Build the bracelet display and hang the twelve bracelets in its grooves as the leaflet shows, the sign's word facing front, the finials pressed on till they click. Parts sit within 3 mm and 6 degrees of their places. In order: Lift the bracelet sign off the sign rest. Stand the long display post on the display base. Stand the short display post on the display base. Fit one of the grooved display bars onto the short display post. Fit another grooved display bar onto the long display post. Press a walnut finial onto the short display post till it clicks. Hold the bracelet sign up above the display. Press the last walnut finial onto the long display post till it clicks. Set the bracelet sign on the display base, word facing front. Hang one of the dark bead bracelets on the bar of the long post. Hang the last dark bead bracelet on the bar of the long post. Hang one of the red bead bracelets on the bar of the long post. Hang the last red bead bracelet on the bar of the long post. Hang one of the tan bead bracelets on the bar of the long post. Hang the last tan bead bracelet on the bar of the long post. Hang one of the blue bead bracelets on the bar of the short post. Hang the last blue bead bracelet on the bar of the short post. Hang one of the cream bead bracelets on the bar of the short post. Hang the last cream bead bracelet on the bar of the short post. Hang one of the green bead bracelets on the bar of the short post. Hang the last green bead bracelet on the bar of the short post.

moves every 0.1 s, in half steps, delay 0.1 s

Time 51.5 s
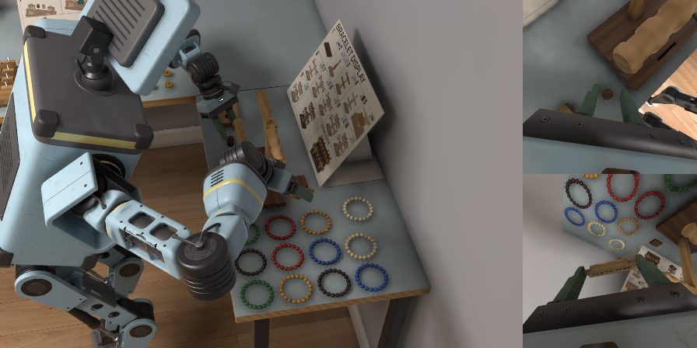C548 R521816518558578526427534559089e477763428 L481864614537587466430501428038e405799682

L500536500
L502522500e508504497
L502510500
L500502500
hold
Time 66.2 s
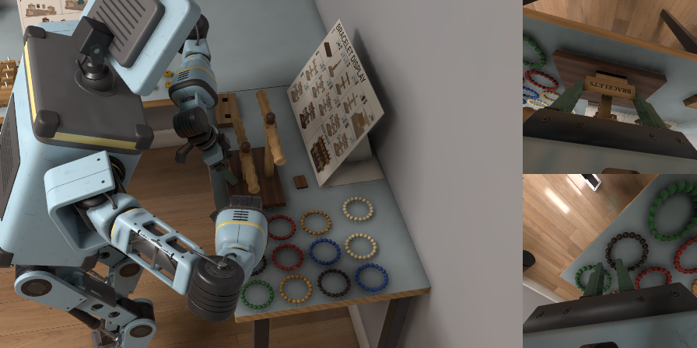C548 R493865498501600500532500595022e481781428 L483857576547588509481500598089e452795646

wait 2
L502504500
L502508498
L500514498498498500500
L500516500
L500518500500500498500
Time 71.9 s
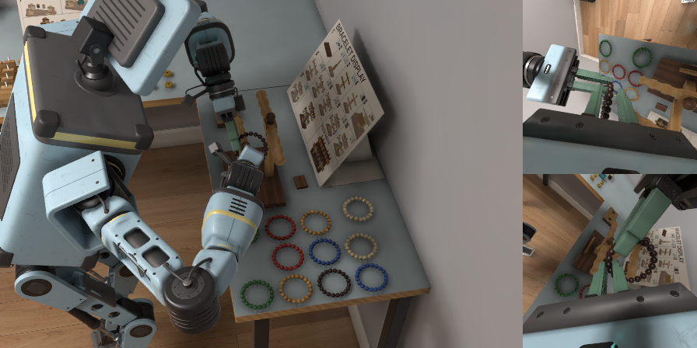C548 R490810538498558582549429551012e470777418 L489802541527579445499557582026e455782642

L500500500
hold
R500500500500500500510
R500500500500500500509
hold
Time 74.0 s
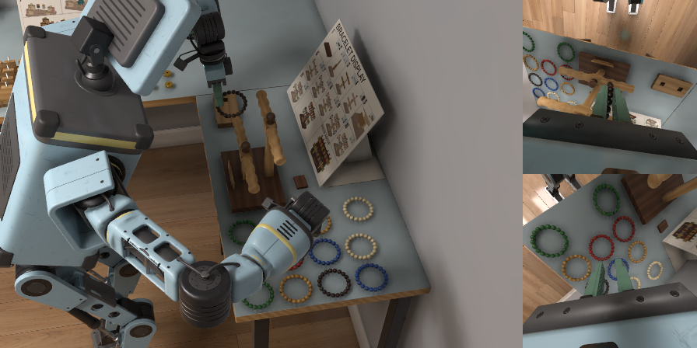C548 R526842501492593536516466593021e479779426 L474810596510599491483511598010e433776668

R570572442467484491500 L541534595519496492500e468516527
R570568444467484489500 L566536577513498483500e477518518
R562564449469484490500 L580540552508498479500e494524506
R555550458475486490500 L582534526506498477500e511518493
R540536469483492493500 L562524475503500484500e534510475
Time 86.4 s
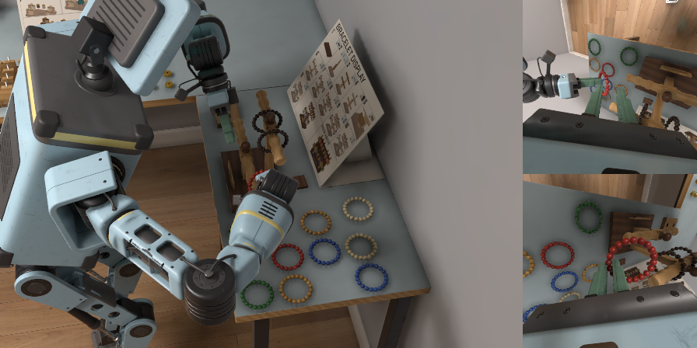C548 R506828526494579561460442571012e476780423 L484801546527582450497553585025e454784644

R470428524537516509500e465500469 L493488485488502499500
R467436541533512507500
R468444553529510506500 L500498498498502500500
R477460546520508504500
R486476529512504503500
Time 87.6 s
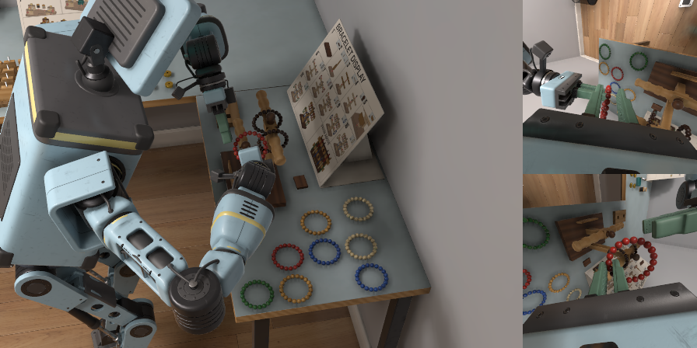C548 R497811538498558582473421555012e473779420 L483799544527579445499557582025e454786644

L527518488
L521514490502498500500
L514508497
L504502500500500500500
hold
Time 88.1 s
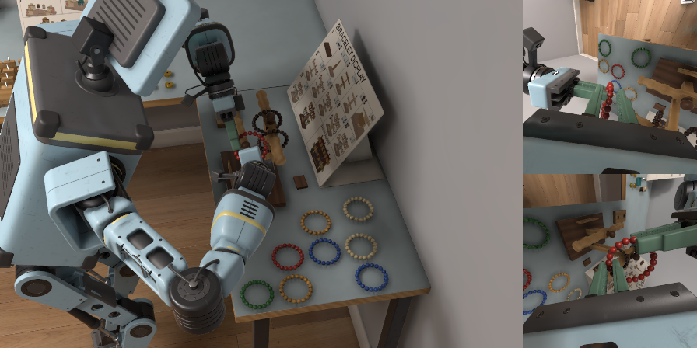C548 R497811538498558582473421555012e473779420 L489803542528579446498557582025e455787641

L500500500500500500475
hold
hold
hold
R500500500500500500510
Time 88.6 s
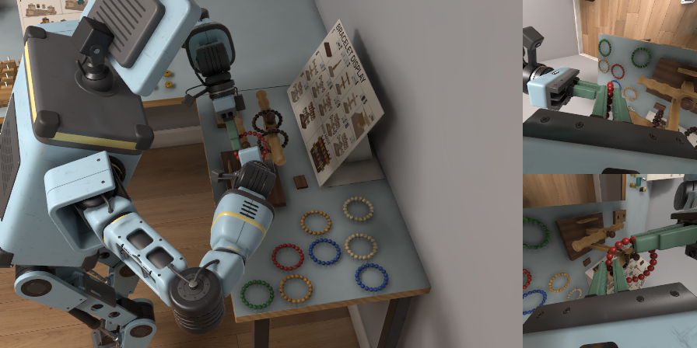C548 R497811538498558582473421555012e473779420 L489803542527579446498557582010e455787641

R500500500500500500509
hold
hold
R500498498
R501488484
R501482466498502500500 L498500504
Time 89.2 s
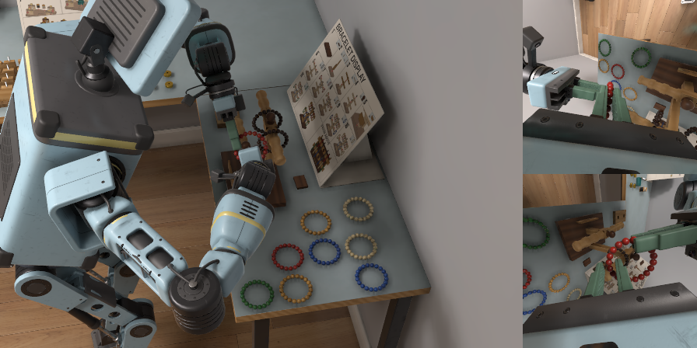C548 R497810538498558582473421555021e471779419 L489803542527579446498557582010e455787641

R508500449488508505500 L494502521506500504500
R518528444479514508500 L487506543512498505500
R524552452471518508500 L480512576519496509500
R525568464469518510500 L472516600525496514500
R524572470469518510500e517492513 L469516613529496516500
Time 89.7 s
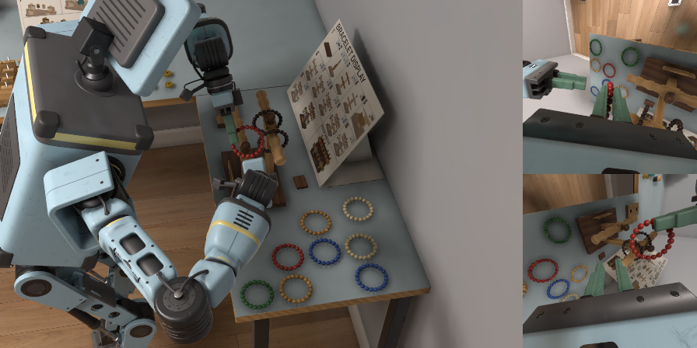C548 R501816525503571571483431570021e468780416 L485804554524586455494548588010e451785649

R524572470467518511500 L469516613531496516500
R524570468467520509500 L469514613531496516500
R522572468469520508500 L469514615531496514500
R522570468469518508500 L471516615531494514500
R522570468467518511500 L475518614531494514500
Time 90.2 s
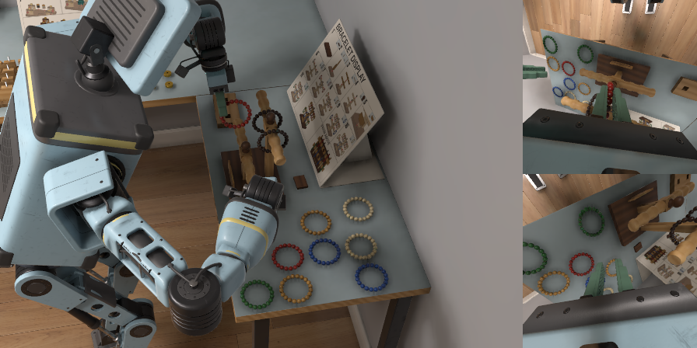C548 R507836517506588547502453588021e474780421 L477808584514597481485521597010e439781663

R524568468469520508500 L495522613529496508500e453488542
R522568468469520508500 L516528609524496500500e449478540
R521566466469518508500e535498537 L545534595517496491500e454486534
R519566466469518510500 L568536575513498483500e473506520
R520560470471516508500 L580538546508498477500
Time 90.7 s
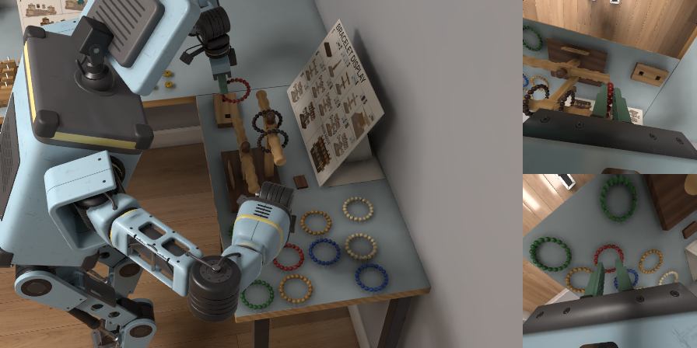C548 R513854508504598518522482596021e483780430 L481816612513599502481501598010e429779672

R516552477474514506500 L581536516504500478500
R511536483482510505500 L560522469503500486500
R505520490490506503500 L535508429
R502508494496504500500 L519502412
R500502496 L514502421
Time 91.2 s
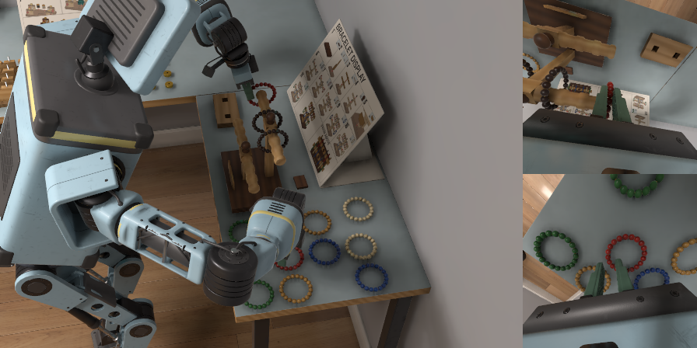C548 R516864503499600500532500595021e487782437 L496822607525597506480499598010e439782663

L510506447
L506510471
R500500502
L500502496
hold
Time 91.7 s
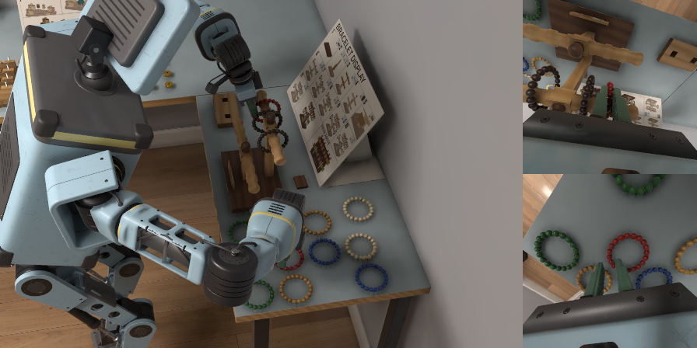C548 R516864503500600500532500595021e487782436 L498823597525597506480499598010e443782658

hold
hold
R500518500 L500506500500500498500
R500536500 L498510498
R500540500 L498508500
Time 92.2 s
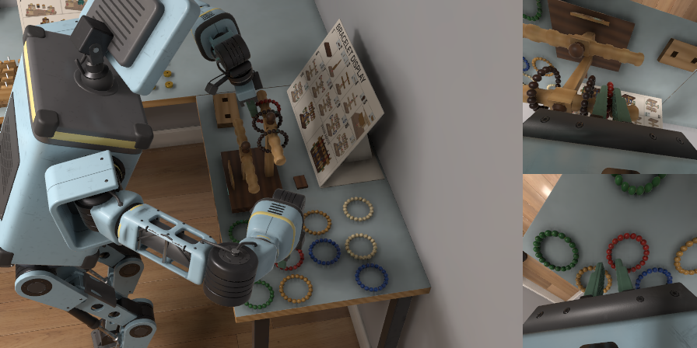C548 R516867503500600500532500595021e488783437 L498824597526596506480500598010e443783658

R502530498
R500516500 L500500500498500500500
R500506500
hold
hold
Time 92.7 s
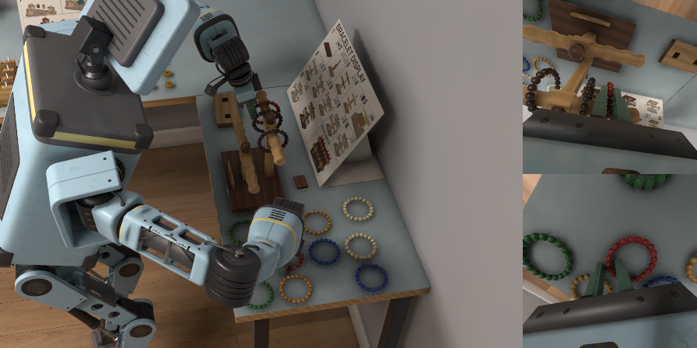C548 R516872503500600500532500595021e488785438 L498825597526596505480501598010e443783659

R500500500500500500486 L500500500500500500512
hold
hold
hold
R500496500 L498498500
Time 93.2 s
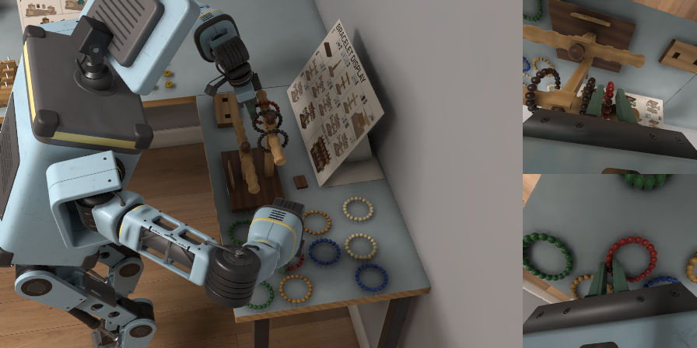C548 R516873503500600500532500595012e488785438 L498825597526596505480501598022e443783659

R500480500 L486490497
R498460504504500500500 L471478490
R493444513516502503500 L461466465494502500500
R488440521528504504500 L461464437486504499500
R486444525534506503500 L481478411480506498500
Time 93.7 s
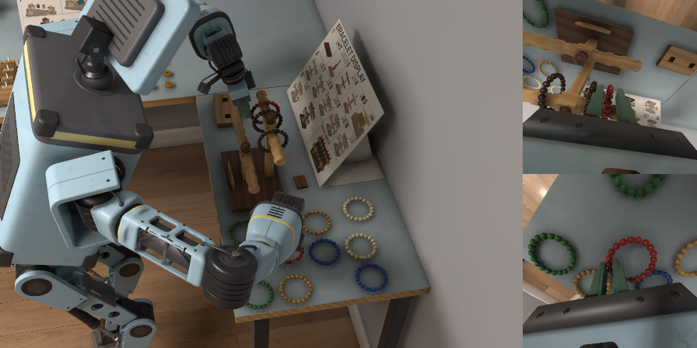C548 R515863505499600508533493594012e484783432 L491819592526596501481504598022e444781658

R486452527537506505500 L506496393474508498500
R486456527539506505500 L517504388470510498500e536520453
R486456527538506503500e467496464 L519504388470510496503
R486454527536508503500e467498466 L517502388470508496500
R486452527536506503500e470506472 L517500386470508496500
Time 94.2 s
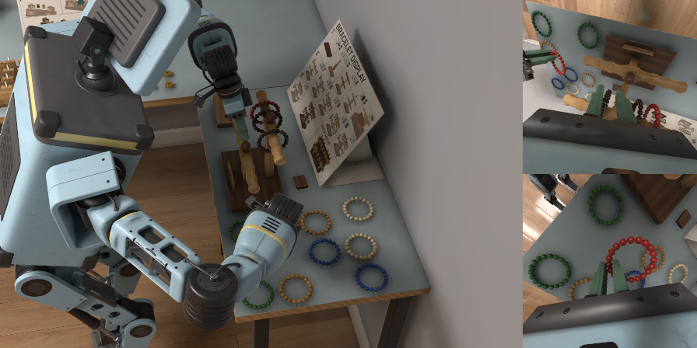C548 R512850512497591541539463584012e476783423 L493818563528593476489528595025e453786645

R486456525537506505500e468510470 L517504388470510496500
R488454525537506505500e472506476 L518504390470510496500
R488452525536506503500 L516502402472508496500
R486452525536506503500 L514500417476506498500
R488456521532506504500 L510498443484504497500
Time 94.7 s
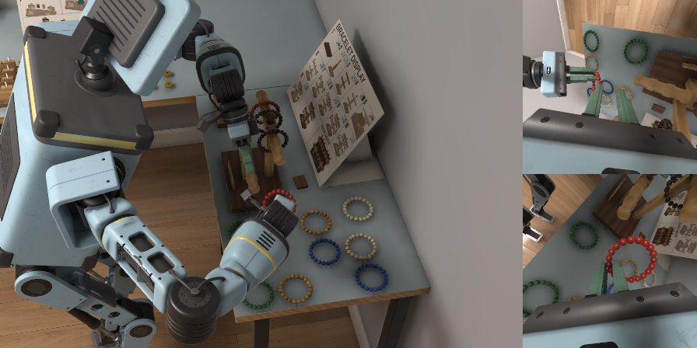C548 R508837519497572569545440565012e468785416 L498819535527583451497552585025e459794631

R491462517528504502500 L507500465490502497500
R493474513520504500500 L505502486
R497486508512502501500 L502502496
R498492504506500502500 L500500500
hold
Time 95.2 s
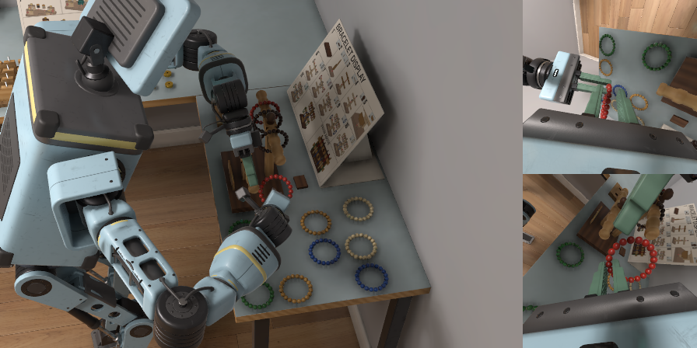C548 R506830522498558582549429551012e465786414 L499819528527579445499557582025e460796629

hold
hold
hold
L514508495
L525516490
L525518488
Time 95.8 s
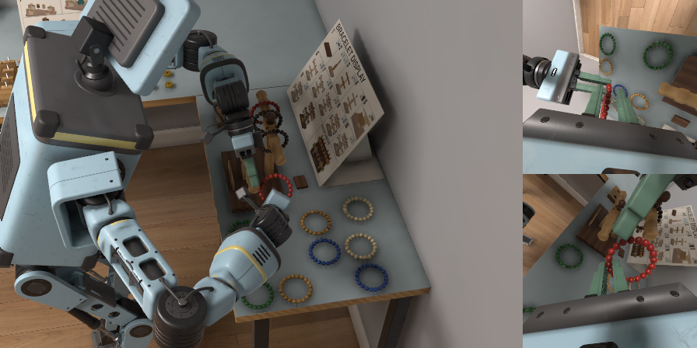C548 R506830522498558582549429551012e465786414 L501821527527579445499558582025e460797627

L521514492502500500500
hold
L504502498
hold
L500500500500500500475
hold
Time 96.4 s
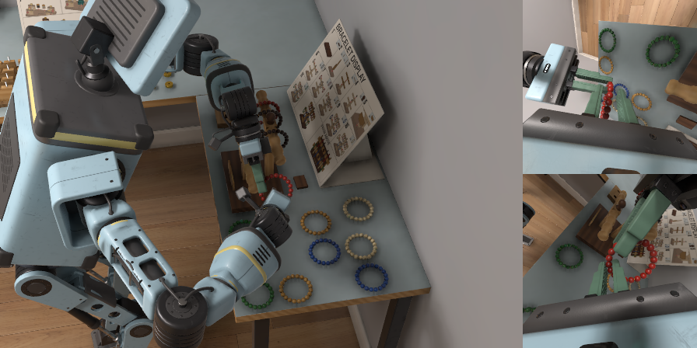C548 R506830522498558582549429551012e465786414 L504822526527579446499557582025e461797625

hold
hold
hold
hold
R500500500500500500510
R500500500500500500509
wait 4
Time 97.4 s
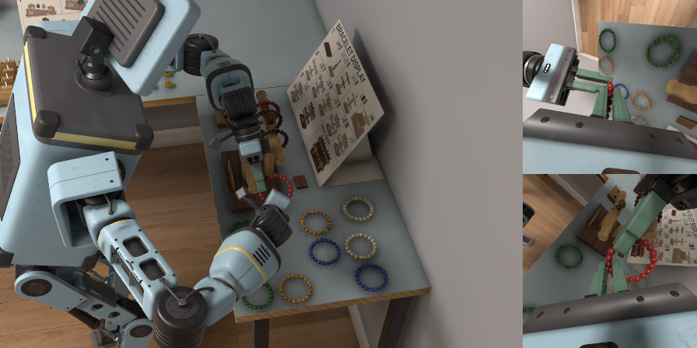C548 R506830522498557582549429551014e465786414 L504822526527579445499557582010e461797625

hold
hold
R499494492
R500484476
R507482467496494496500 L502500502504500500500
R518494473489484493500 L505498508510496501500
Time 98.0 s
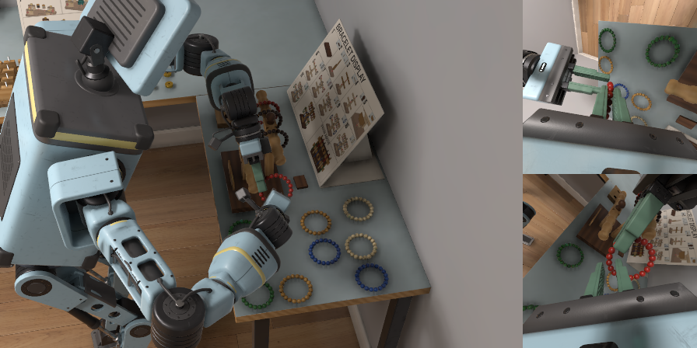C548 R506828519498558582548429551021e462786412 L504822526527579446499557582010e461797625

R527512488483476489500 L509498515518492503500
R529526506481474485500 L514500523526488504500
R529534516479474486500 L514500527532486504500
R529536516479472486500 L514498529534486503500
R531536516479472486500e554490550 L511496537534488503500
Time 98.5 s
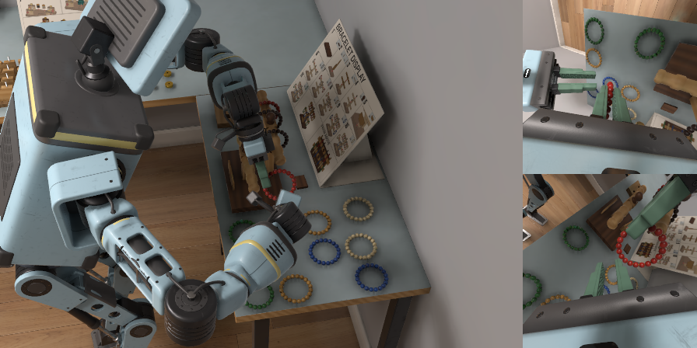C548 R513833519488571570527435571021e474785421 L507822532529590467490537592010e463787619

R531536516479474484500 L508496550534488503500
R531534518479474484500 L501498564532490504500
R531536516479472486500 L492502581528494504500
R533534515481472485500 L487502589522498504500
R533534517481474485500 L485502585518500505500
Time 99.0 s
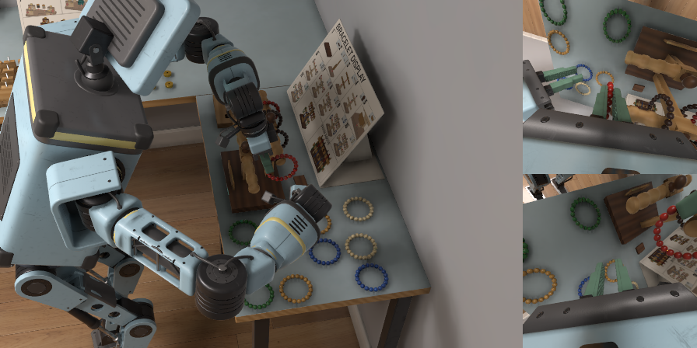C548 R522842523483584551497448585021e486784435 L507822548528596496481509598010e462779622

R531534518479474486500 L487504565514500503500
R531534516479474486500 L493508539508500501500
R533534513479474484500 L497508516504500502500
R535534513479472484500 L498506506
R535532515481472485500
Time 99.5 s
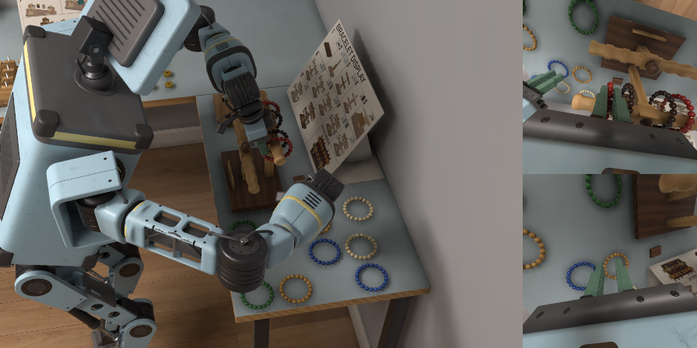C548 R531852527486594530469467589021e495784451 L505823561526597505481500598010e460778628

R533532515481474485500e523496562
R535532515479474484500
R535532515479474484500
R533532515481474485500
R529526514483478487500
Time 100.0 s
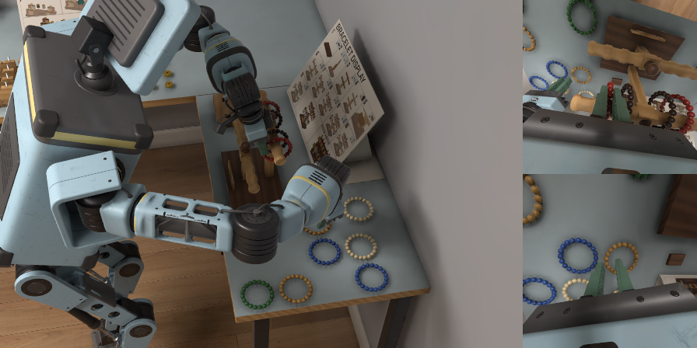C548 R540861531494599509444489582021e500785467 L505823561526597505481500598010e460778628

R523520510487482491500
R515512507491488493500
R508506503
R504502502498498498500
hold
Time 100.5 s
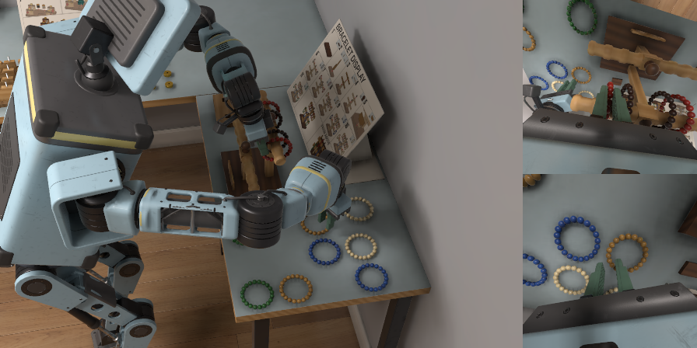C548 R545865533500600500434500575021e501786474 L505823561526597505481500598010e460778628

hold
hold
hold
R500518498500502500500 L500504500
R500536498 L498508500500500498500
R500540498500502500500
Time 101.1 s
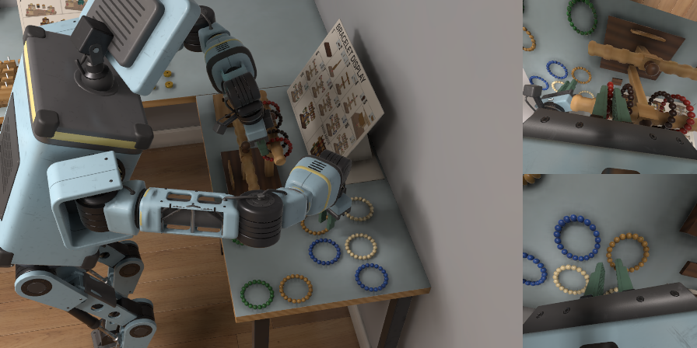C548 R545867533500600500434500576021e501788475 L505824561526597505481500598010e460779628

R502530500
R500518500
hold
L500500500
R500500500500500500486 L500500500500500500512
